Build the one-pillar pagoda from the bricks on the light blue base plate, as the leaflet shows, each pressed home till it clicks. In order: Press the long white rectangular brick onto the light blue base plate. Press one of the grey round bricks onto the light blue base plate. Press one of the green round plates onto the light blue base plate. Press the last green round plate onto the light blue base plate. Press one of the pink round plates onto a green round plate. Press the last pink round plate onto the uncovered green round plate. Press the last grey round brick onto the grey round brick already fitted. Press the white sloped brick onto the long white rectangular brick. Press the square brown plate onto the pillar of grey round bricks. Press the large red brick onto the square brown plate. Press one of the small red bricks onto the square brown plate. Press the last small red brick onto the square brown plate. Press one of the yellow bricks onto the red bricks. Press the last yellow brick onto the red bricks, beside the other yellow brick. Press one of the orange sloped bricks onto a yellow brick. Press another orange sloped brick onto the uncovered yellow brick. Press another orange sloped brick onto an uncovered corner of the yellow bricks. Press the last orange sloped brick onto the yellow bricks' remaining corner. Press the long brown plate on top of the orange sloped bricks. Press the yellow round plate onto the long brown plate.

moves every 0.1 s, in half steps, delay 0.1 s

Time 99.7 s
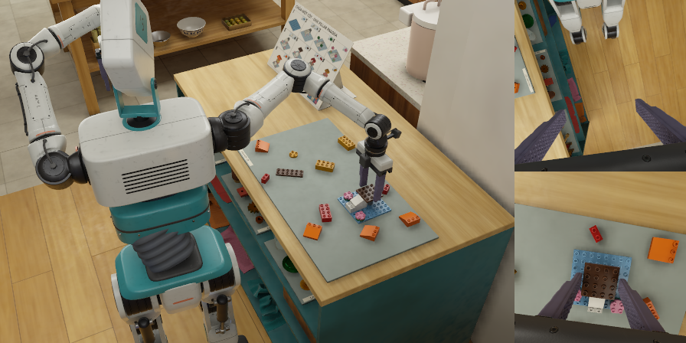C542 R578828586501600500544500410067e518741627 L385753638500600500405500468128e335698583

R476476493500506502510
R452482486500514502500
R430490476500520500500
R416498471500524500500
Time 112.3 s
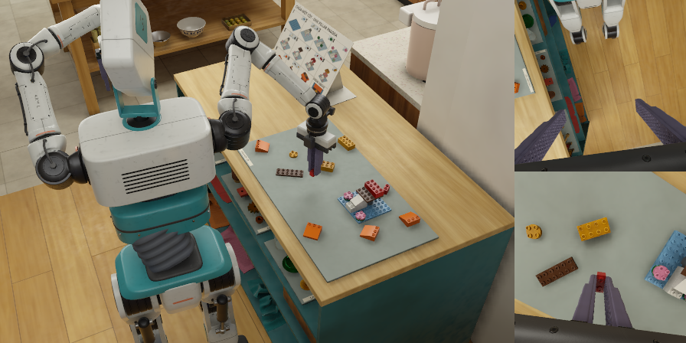C542 R540825609500600500569500428014e485720637 L385753638500600500405500468128e335698583

R591476456502522500500
R585476449502524498500
R578478445500524498500
R572484444500522498500
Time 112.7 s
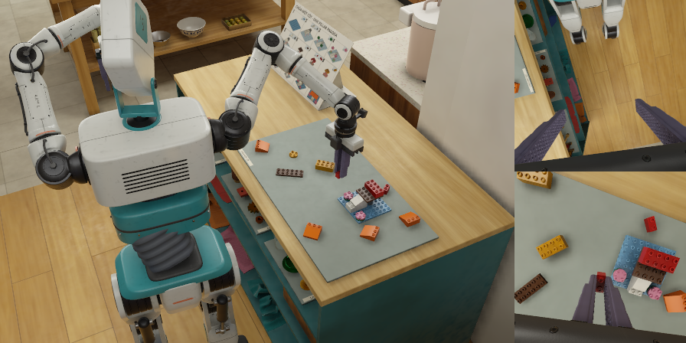C542 R558821600499600500557501418014e499721634 L385753638500600500405500468128e335698583

R556502455500516498500
R537520470500512500500
R519526484
R505524495500502498500
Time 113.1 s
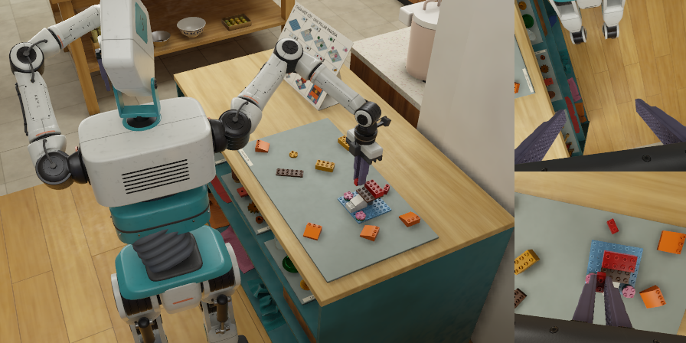C542 R571822589499600500545501411014e514726627 L385753638500600500405500468128e335698583

R500514500
hold
R500500502
hold
hold
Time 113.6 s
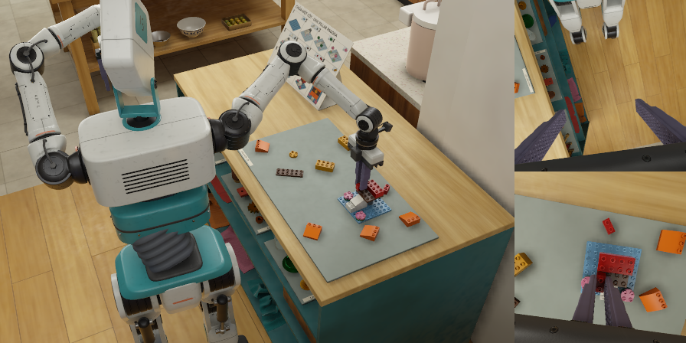C542 R571824589500600500545500411014e514726627 L385753638500600500405500468128e335698583

R503502503
R505506505500498500500
R504506501
R502506500
R500508500
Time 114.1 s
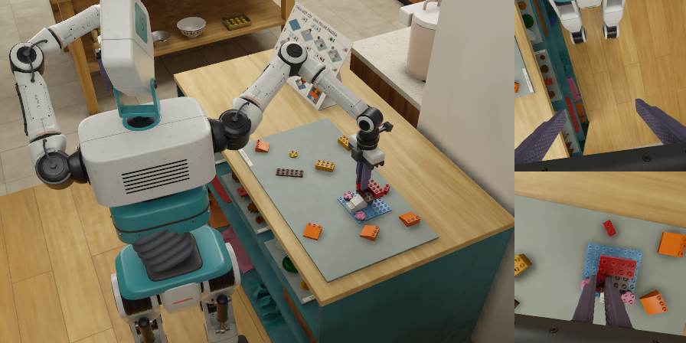C542 R572825590500600500545500411014e515726627 L385753638500600500405500468128e335698583

R500508500
hold
hold
hold
hold
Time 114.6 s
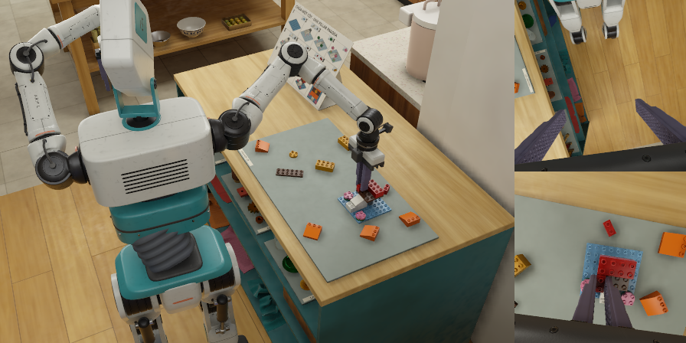C542 R572826590500600500545500411014e515727627 L385753638500600500405500468128e335698583

R500508500
R500510500500500502500
R500508500
R500508500
hold
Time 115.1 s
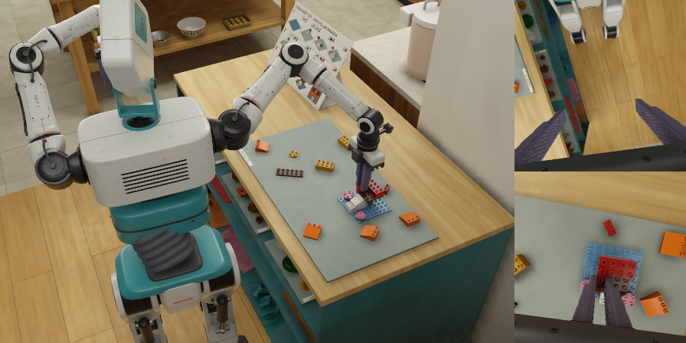C542 R572826590500600500546500411014e516727627 L385753638500600500405500468128e335698583

hold
R500504500
R500502500500500500511
R500500500
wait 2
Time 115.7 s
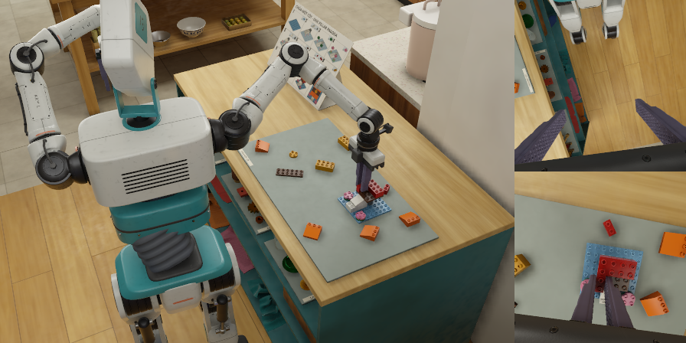C542 R572826590500600500546500411025e515727627 L385753638500600500405500468128e335698583

R500496500
R500482500
R504466501500498500504
R516456507500488498500
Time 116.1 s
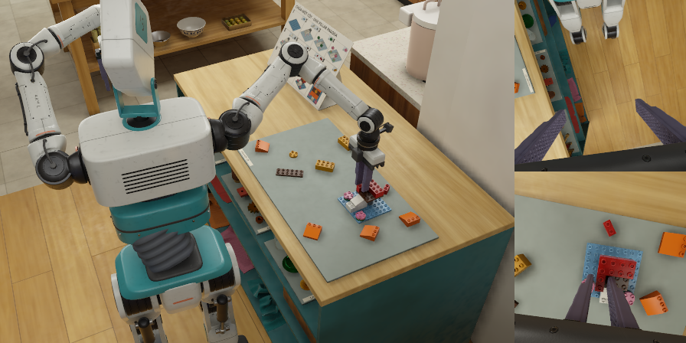C542 R572823590500600500546500411029e514726627 L385753638500600500405500468128e335698583

R527458513500478500500
R534478517500472500500
R541496518500468500500
R543504520500468500500
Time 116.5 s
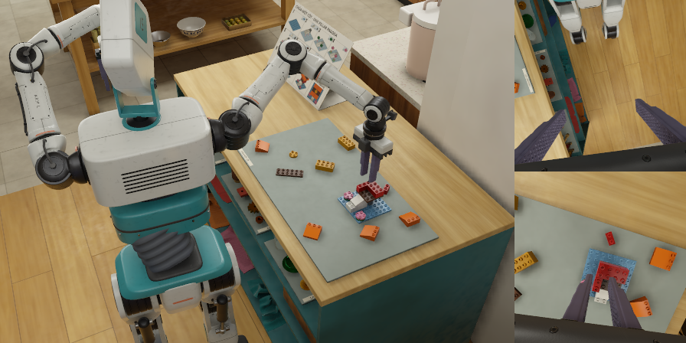C542 R579817593500600500561500421029e516725626 L385753638500600500405500468128e335698583

R543508520500468500500
R543508520500468500500
R541508520500468500500
R539520518502468498500
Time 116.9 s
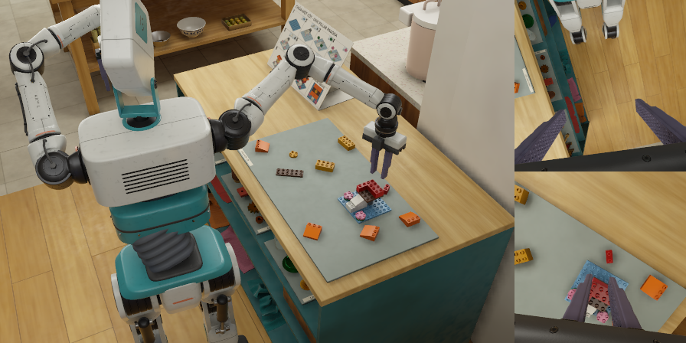C542 R588818597499600499579500438029e522728622 L385753638500600500405500468128e335698583

R536534517502472498500
R525544511500482500500
R511548506500492500500
R504540501
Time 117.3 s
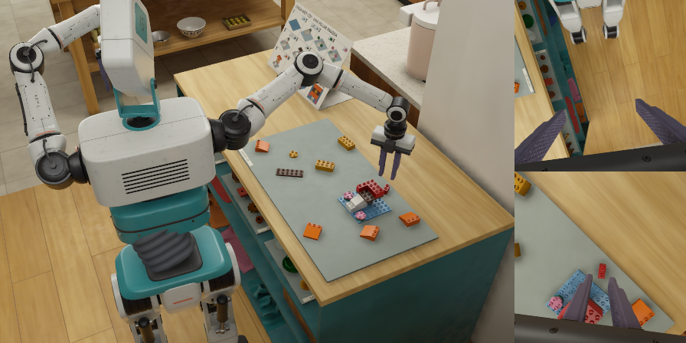C542 R594825600499600500588501453029e527731619 L385753638500600500405500468128e335698583

R500526500
R500512500
hold
R500500500
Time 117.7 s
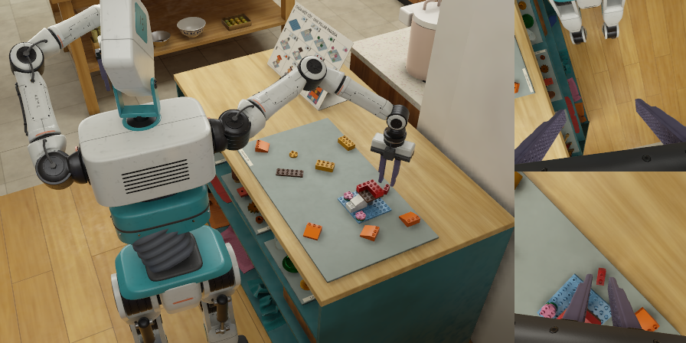C542 R595831600500600500589500453029e528734617 L385753638500600500405500468128e335698583

hold
R500502500
R500512500
R500524498
R500528500
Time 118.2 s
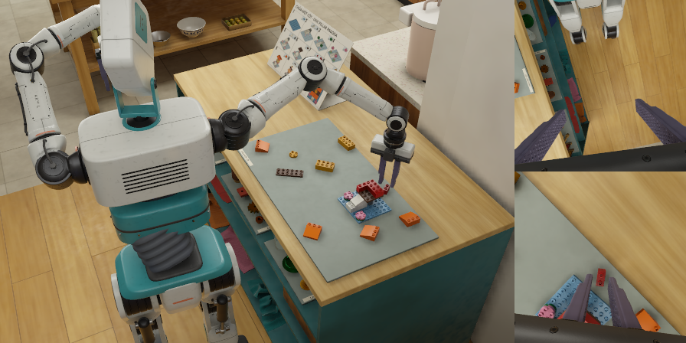C542 R595833600500600500588500453029e529734617 L385753638500600500405500468128e335698583

R502526500
R502520500
R500514500
R500508500
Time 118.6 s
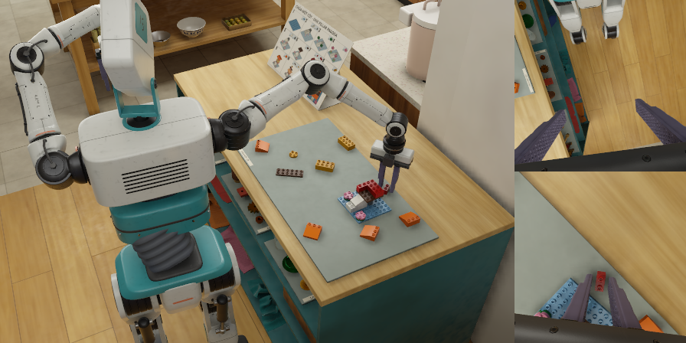C542 R595838600500600500588500453029e530736616 L385753638500600500405500468128e335698583

hold
hold
R500500500500500500471
hold
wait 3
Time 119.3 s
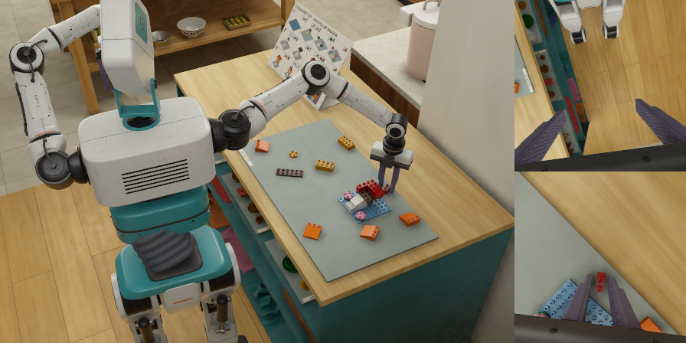C542 R595839600500600500588500453021e531736616 L385753638500600500405500468128e335698583

hold
R500496500
R500478500
R498456500
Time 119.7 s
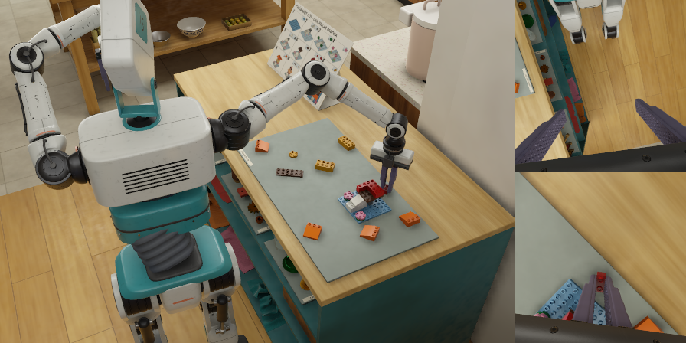C542 R595839600500600500588500453014e531736616 L385753638500600500405500468128e335698583

R498432500
R497418497500504500500
R484426481500516500500
R470446465500528500500
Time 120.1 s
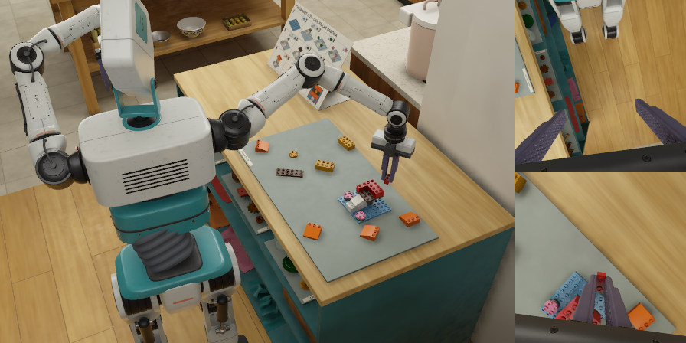C542 R594823599500600500587500451014e525729620 L385753638500600500405500468128e335698583

R465472458500534502500e481490514
R462494457500536502500
R462502455498536502500
R462502457498536500500
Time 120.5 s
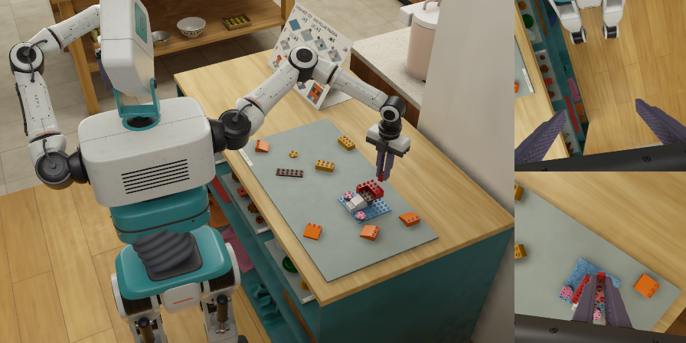C542 R586817590500600501571500430014e522727622 L385753638500600500405500468128e335698583

R462502457500536500500
R465504458500532500500
R473514467498526502500
R481524477498520502500
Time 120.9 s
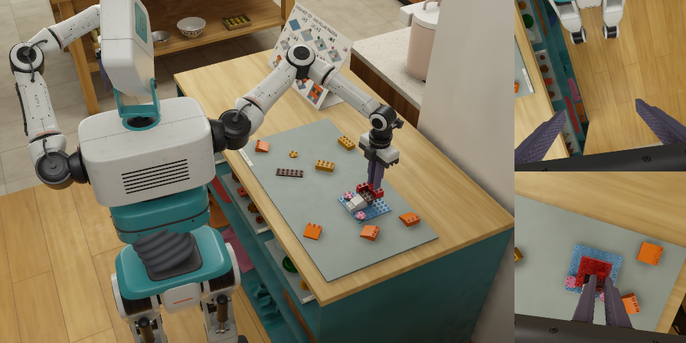C542 R578818581501600500551500414014e521727623 L385753638500600500405500468128e335698583

R489528488
R497526497500502500500
R500516500
hold
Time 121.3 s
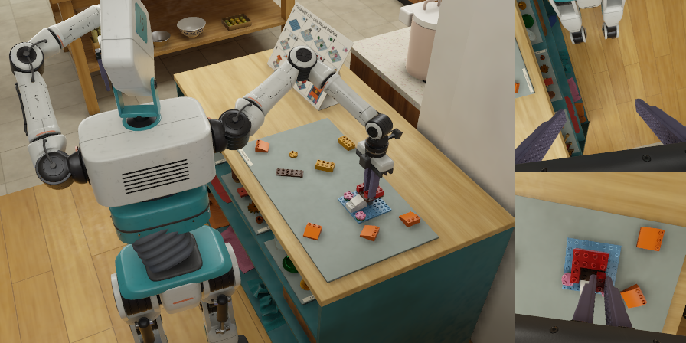C542 R576823579499600500545500411014e522728622 L385753638500600500405500468128e335698583

hold
R504502501
R507504503
R505506503
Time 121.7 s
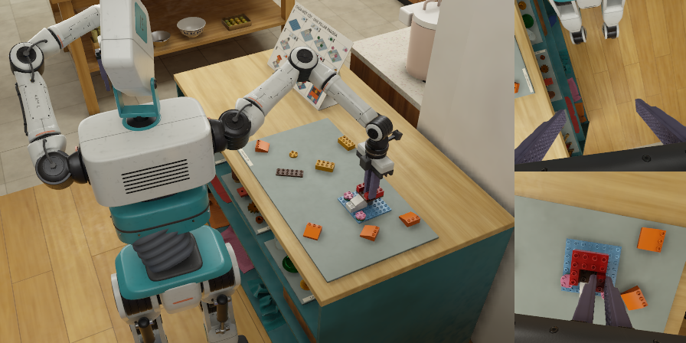C542 R577825579500600500545500411014e523728622 L385753638500600500405500468128e335698583

R502506502
R500508500
R500508500
hold
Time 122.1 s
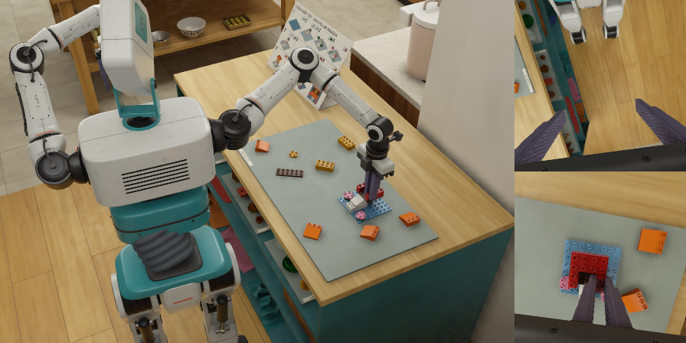C542 R577826579500600500545500411014e523728621 L385753638500600500405500468128e335698583

hold
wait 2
R500508500
R500512500
hold
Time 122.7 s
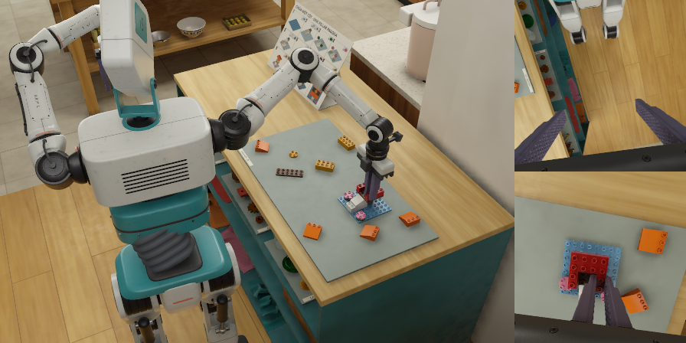C542 R577826579500600500545500411014e523729621 L385753638500600500405500468128e335698583

hold
hold
R500504500
R500500500500500500511
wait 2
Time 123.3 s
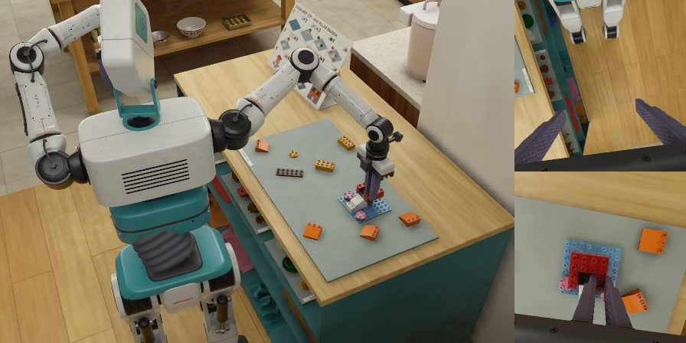C542 R577826579500600500545500411014e523729621 L385753638500600500405500468128e335698583

hold
hold
hold
R500496500
R500476500
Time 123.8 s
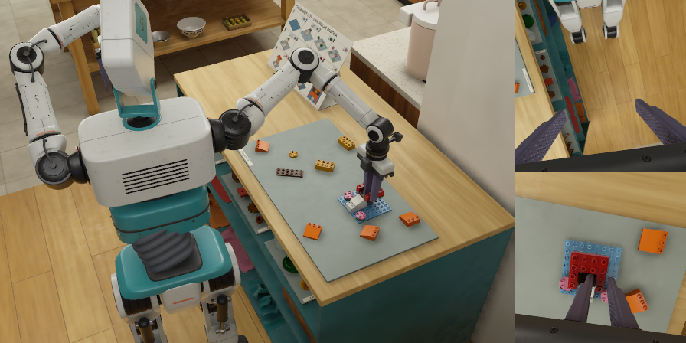C542 R577826579500600500545500411025e523729621 L385753638500600500405500468128e335698583

R497456503500502500520
R484448522500510500500
R473452545500520500500
R461480568500528500500
